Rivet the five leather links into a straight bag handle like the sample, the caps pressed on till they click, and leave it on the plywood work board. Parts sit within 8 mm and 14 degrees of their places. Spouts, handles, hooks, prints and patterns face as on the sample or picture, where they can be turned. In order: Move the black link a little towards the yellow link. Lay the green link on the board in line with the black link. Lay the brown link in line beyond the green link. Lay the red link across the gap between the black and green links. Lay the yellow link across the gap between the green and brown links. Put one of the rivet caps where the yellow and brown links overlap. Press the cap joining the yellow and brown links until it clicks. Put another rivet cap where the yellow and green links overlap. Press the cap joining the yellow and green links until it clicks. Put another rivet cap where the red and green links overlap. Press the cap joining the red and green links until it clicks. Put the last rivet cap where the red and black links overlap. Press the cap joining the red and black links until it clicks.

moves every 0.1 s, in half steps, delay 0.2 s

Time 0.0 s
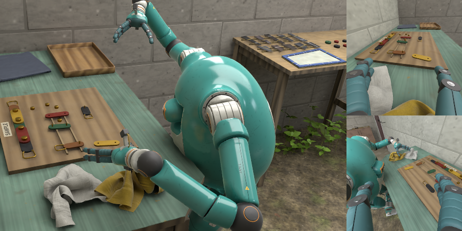C528 R470638664496547412400503506126t500425646i512574647m488574647e516668733 L464687531441533574580508560126t500575645i512426647m488426647e566690464

hold
B499499503
B496496512
B491492525
B487488538
B483484549
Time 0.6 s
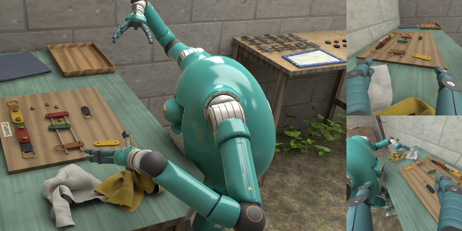C528 R470638663497547412400503504126t500425646i512574647m488574647e515668733 L465687530440533573579507561126t500575645i512426647m488426647e568690465

B480481558
B478478565
B476476571
B475475576
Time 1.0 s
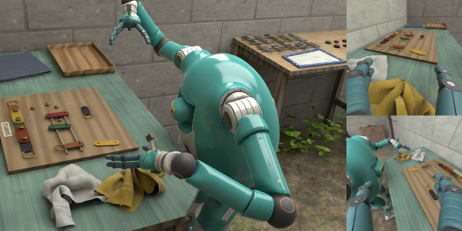C528 R467638657512547412401503488126t500425646i512574647m488574647e502668734 L484687526429533562568507573126t500575645i512426647m488426647e592690476

B474475577
B474475577
B475475574
B477477569
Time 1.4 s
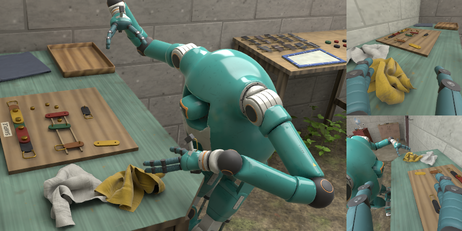C528 R464638650529547416405503469126t500425646i512574647m488574647e482668731 L508687524418533547552508585126t500575645i512426647m488426647e626690500

B480479562
B482482554
B485486544
B489490533
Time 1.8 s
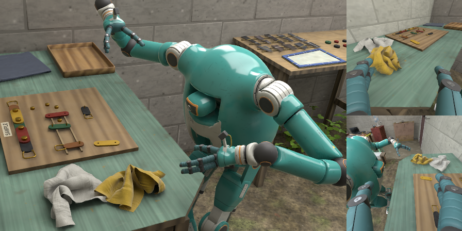C528 R463638641547547425415503448126t500425646i512574647m488574647e463668725 L534687529410533527531508595126t500575645i512426647m488426647e653690529

B493494521
hold
hold
hold
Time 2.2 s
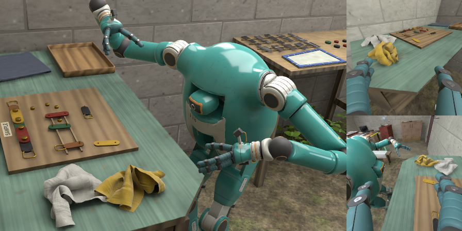C528 R463638638554547430420503441126t500425646i512574647m488574647e454668720 L543687532408533519523508597126t500575645i512426647m488426647e664690545

hold
hold
hold
hold
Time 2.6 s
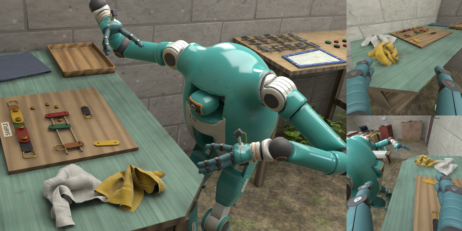C528 R463638637554547430420503441126t500425646i512574647m488574647e454668720 L543687531408533519523508597126t500575645i512426647m488426647e664690545

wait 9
R500502496
R499504490502498501500
R499508486503496502500e489496487
R499510481506496501500e487496483
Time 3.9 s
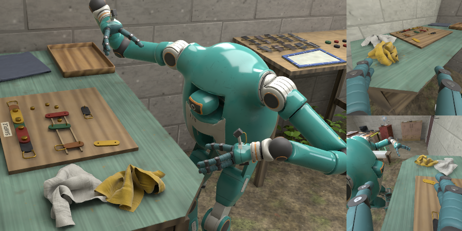C528 R463638637554547430420503441126t500425646i512574647m488574647e454668720 L544687531408533519523508597126t500575645i512426647m488426647e664690545

R498512478508496502500e484494479
R500514475509494505500e484490479
R500518472509494505500e481488473
R500518468510494506500e481484473
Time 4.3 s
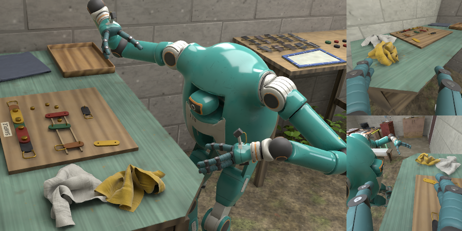C528 R463640633555550433421504438126t500425646i512574647m488574647e452667717 L544687531408533519523508597126t500575645i512426647m488426647e664690545

R498520467513494505500e478482469
R497520464514494508500e477478467
R497524464515494511500e479476468
R496522466516496512500e481470469
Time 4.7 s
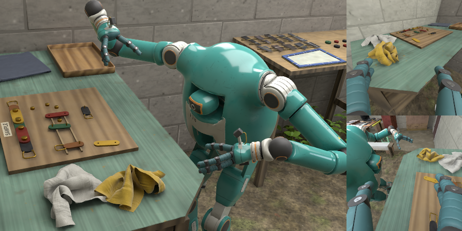C528 R463644628556557439424506435126t500425646i512574647m488574647e447664711 L544687531408533519523508597126t500575645i512426647m488426647e664690545

R495526468518496513500e483470470
R493526468517498514500e484468471
R489526471519498515500e486464472
R486526476521500516500
